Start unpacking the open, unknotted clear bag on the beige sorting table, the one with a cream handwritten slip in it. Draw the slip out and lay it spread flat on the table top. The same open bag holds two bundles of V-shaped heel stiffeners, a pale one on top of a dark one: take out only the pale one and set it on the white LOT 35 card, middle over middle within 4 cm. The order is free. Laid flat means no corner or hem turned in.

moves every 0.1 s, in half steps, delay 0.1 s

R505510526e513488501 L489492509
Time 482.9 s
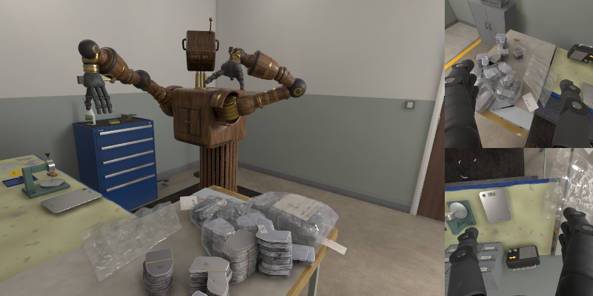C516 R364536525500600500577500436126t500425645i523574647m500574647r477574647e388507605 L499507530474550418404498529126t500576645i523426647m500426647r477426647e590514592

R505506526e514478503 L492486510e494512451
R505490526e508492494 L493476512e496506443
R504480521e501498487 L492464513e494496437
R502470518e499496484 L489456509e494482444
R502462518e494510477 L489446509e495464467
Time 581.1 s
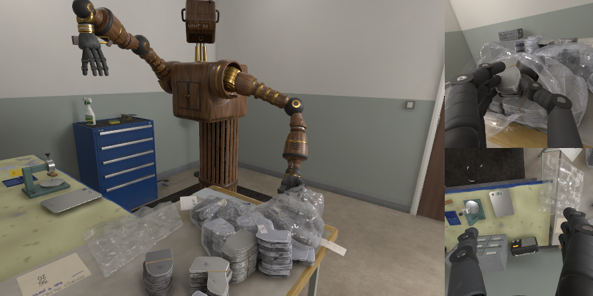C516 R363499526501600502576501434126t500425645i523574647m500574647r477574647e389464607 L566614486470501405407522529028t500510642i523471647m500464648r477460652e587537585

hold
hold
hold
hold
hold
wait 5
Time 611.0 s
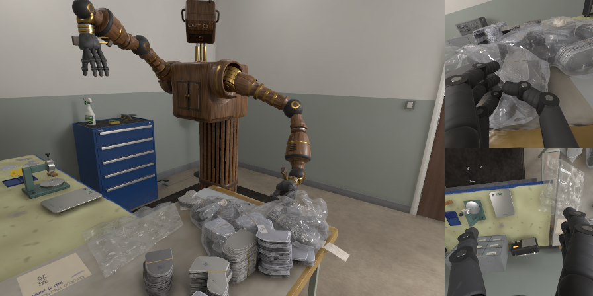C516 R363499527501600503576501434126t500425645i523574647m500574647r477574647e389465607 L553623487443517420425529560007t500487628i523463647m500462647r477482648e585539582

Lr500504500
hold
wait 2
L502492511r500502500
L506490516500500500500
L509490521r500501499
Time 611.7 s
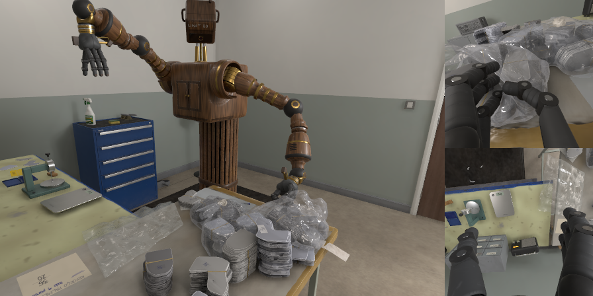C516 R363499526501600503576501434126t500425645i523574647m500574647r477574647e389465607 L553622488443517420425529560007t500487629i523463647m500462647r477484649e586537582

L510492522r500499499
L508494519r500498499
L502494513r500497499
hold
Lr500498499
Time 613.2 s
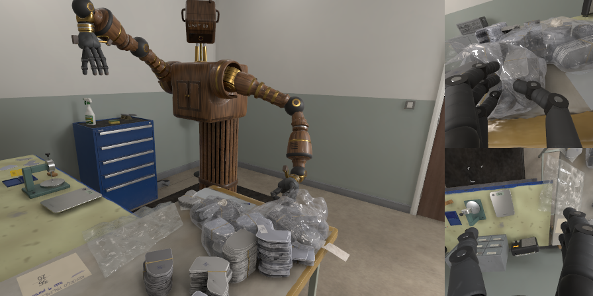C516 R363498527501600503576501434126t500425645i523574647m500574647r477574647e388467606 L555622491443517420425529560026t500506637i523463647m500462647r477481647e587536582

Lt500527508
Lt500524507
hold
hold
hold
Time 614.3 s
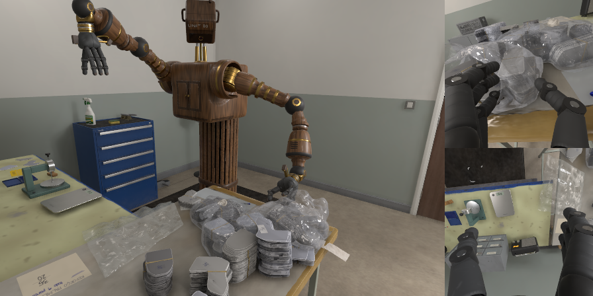C516 R363498526501600503576501434126t500425645i523574647m500574647r477574647e388467606 L555622495443517420425529560055t500534645i523463647m500462647r477479647e588534584

L496498529
L496500529
L496500527
L499498520
hold
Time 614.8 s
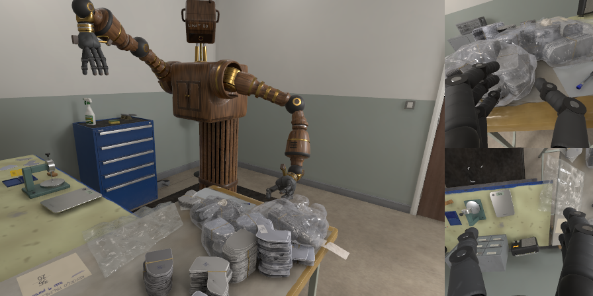C516 R363498526501600503576501434126t500425645i523574647m500574647r477574647e388467606 L554623500443517420425529560055t500534645i523463647m500462647r477478648e588534586

hold
hold
hold
hold
hold
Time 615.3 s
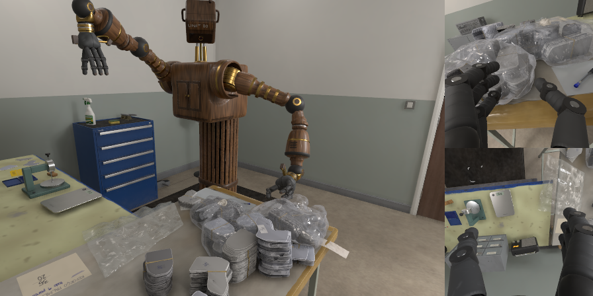C516 R363498526501600503576501434126t500425645i523574647m500574647r477574647e388467606 L555623501443517420425529560055t500534645i523463647m500462647r477478648e589534586

hold
hold
hold
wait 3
L497496514500506500500
L498498523500514500500
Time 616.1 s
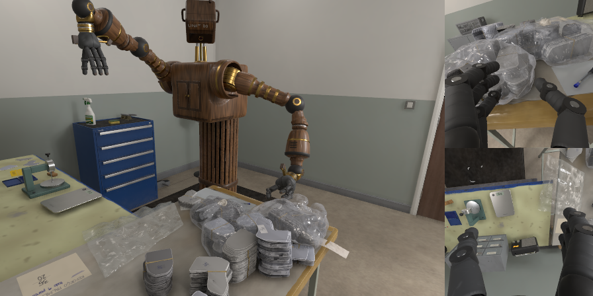C516 R363498526501600503576501434126t500425645i523574647m500574647r477574647e388467606 L554623501441517421426529561055t500534645i523463647m500462647r477478648e589534586

L499498527500518500500
L500498529500520500500
L500498529500520500500r500503499
L502498528500516500500
L501498519500510500500
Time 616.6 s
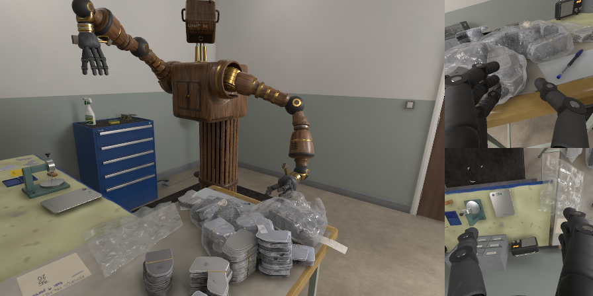C516 R363498526501600503576501434126t500425645i523574647m500574647r477574647e388467606 L554624507429517431437529572055t500534645i523463647m500462647r477477648e588535587

hold
hold
hold
hold
hold
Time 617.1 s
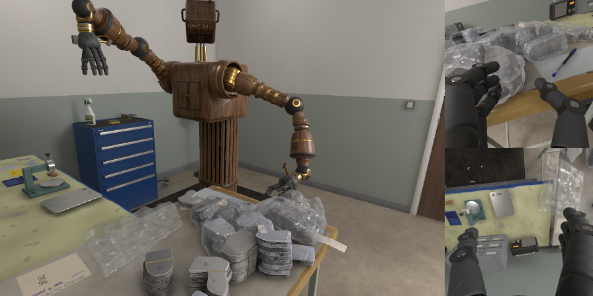C516 R363498526501600503576501434126t500425645i523574647m500574647r477574647e388467606 L555624508427517433439528574055t500534645i523463647m500462647r477477648e588536587

hold
hold
hold
hold
hold
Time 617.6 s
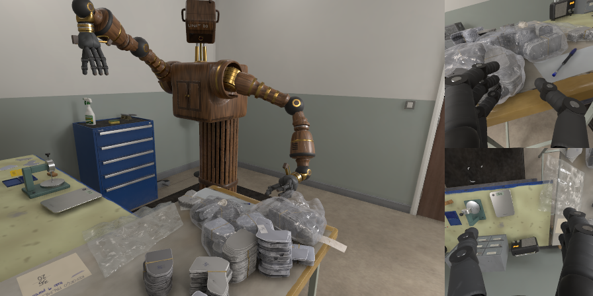C516 R363498526501600503576501434126t500425645i523574647m500574647r477574647e388467606 L555624508427517433439528574055t500534645i523463647m500462647r477477648e588536587

hold
L502494513499508498500
L506496520497518499500
L507496522498522501500
L508496523500520500500
L507496524500514500500
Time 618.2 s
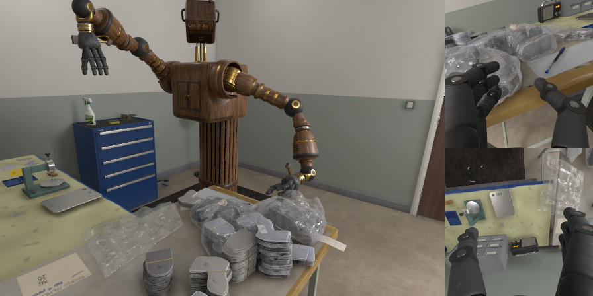C516 R363498526501600503576501434126t500425645i523574647m500574647r477574647e388467606 L556624511419517444450529582055t500534645i523463647m500462647r477476648e587538587

L507496524500510500500
L507496524499508498500
L506496523499506498500
L501496516
hold
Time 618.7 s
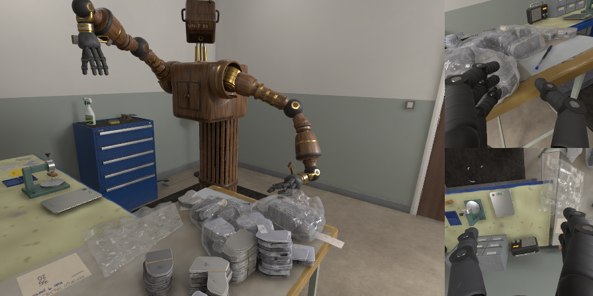C516 R363498526501600503576501434126t500425645i523574647m500574647r477574647e388467606 L558624516415517450456529585055t500534645i523463647m500462647r477476648e587539587

hold
hold
hold
hold
hold
L499496506
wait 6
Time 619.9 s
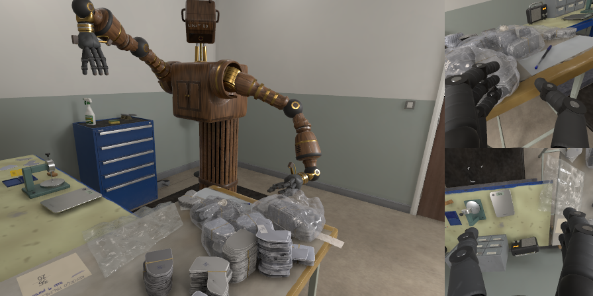C516 R363498526501600503576501434126t500425645i523574647m500574647r477574647e388467606 L558624516415517450456529585055t500534645i523463647m500462647r477476648e587539588

hold
hold
hold
hold
hold
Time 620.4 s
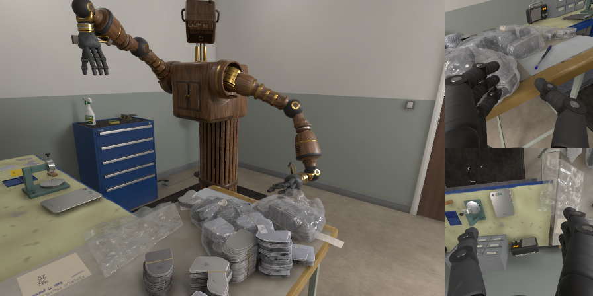C516 R363498526501600503576501434126t500425645i523574647m500574647r477574647e388467606 L558624516415517450456529585055t500534645i523463647m500462647r477476648e587539588

hold
hold
hold
hold
hold
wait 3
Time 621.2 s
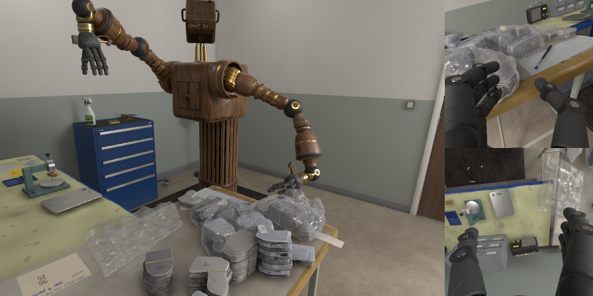C516 R363498526501600503576501434126t500425645i523574647m500574647r477574647e388467606 L558624516415517450456529585055t500534645i523463647m500462647r477476648e587539588

hold
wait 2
L502494506t500502500i500503500m500504500r500492499
L505494504t500510500i500494500m500495500r500477498
L509492506498502501500t500515500i500489500m500489500r500469497
L511492512498502504500r500479499
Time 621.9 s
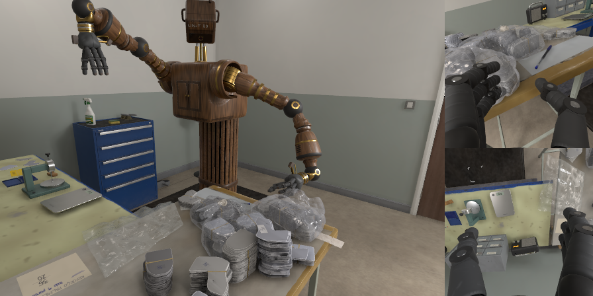C516 R363498527501600503576501434126t500425645i523574647m500574647r477574647e388467606 L559624516415517450456529585060t500539645i523461647m500461647r477463647e587540588

L511492517496504505500r500493500
L511490517494504506500
L511490519494504506500r500503501
L511490519496504505500r500502500
L504492514497502502500
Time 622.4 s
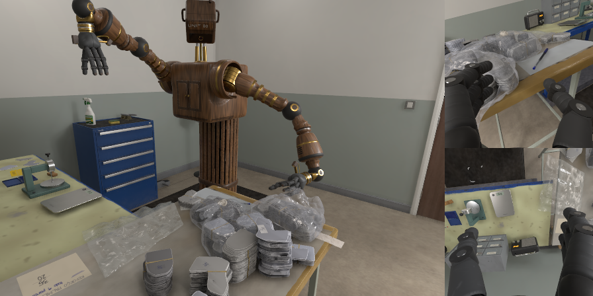C516 R363498527501600503576501434126t500425645i523574647m500574647r477574647e388467606 L562623519413512452457530585079t500549645i523452647m500452647r477451647e586543589

hold
hold
hold
hold
L498496504
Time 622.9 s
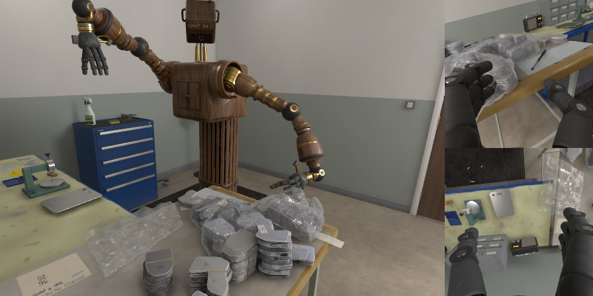C516 R363498527501600503576501434126t500425645i523574647m500574647r477574647e388467606 L563622520412510453458531585080t500549645i523452647m500452647r477452647e585544590

hold
hold
hold
hold
hold
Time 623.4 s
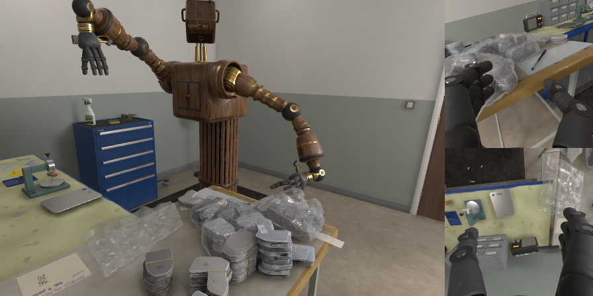C516 R363498527501600503576501434126t500425645i523574647m500574647r477574647e388467606 L563622520412510453458531585080t500549645i523452647m500452647r477452647e585544590

hold
hold
hold
hold
L508492531498502501500
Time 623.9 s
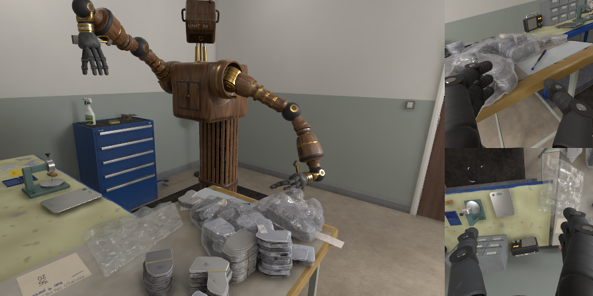C516 R363498527501600503576501434126t500425645i523574647m500574647r477574647e388467606 L563622520412510453458531585080t500549645i523452647m500452647r477452647e585544590

L519486557498504504500
L523484567497506507500
R507508524 L523484564496506505500
L523484564496506505500
L522484565496506505500
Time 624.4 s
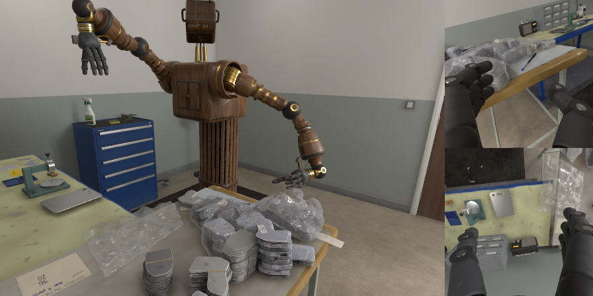C516 R363498527501600503576501434126t500425645i523574647m500574647r477574647e388467606 L569619534410506456460531586080t500549645i523452647m500452647r477452647e587542596

L521486563497506507500
L520486559497506507500
L511490538
hold
L498498504
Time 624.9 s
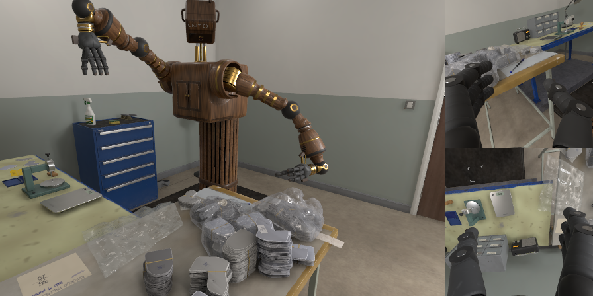C516 R363498527501600503576501434126t500425645i523574647m500574647r477574647e388467606 L574616547409502460462531587080t500549645i523452647m500452647r477452647e587543600

hold
hold
hold
hold
L496498505
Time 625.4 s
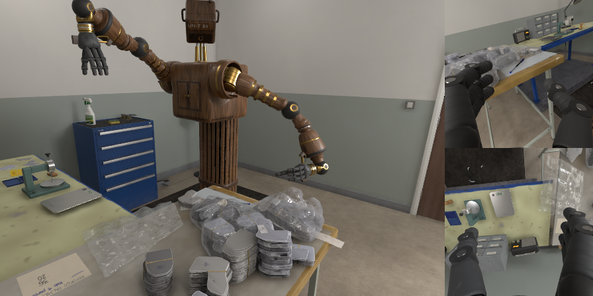C516 R363498526501600503576501434126t500425645i523574647m500574647r477574647e388467606 L574616547408501460462531587080t500549645i523452647m500452647r477452647e587543600

L494498506
hold
hold
hold
hold
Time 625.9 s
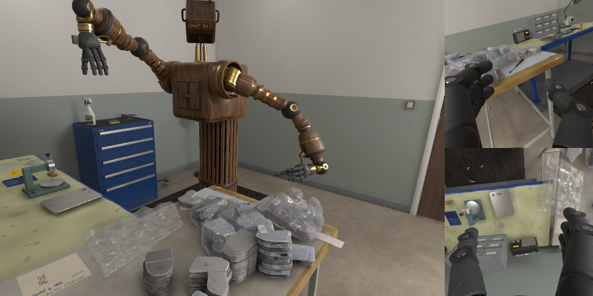C516 R363498526501600503576501434126t500425645i523574647m500574647r477574647e388467606 L574616547408501460462531587080t500549645i523452647m500452647r477452647e587543600

hold
hold
hold
hold
hold
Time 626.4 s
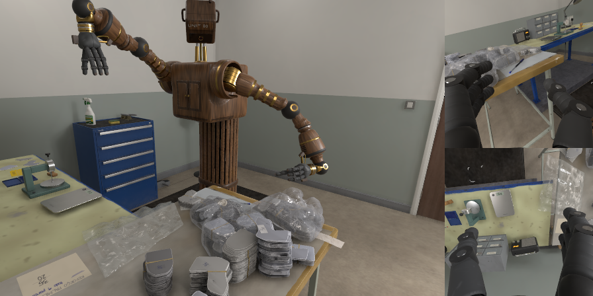C516 R363498526501600503576501434126t500425645i523574647m500574647r477574647e388467606 L574616547408501460462531587080t500549645i523452647m500452647r477452647e587543600

done
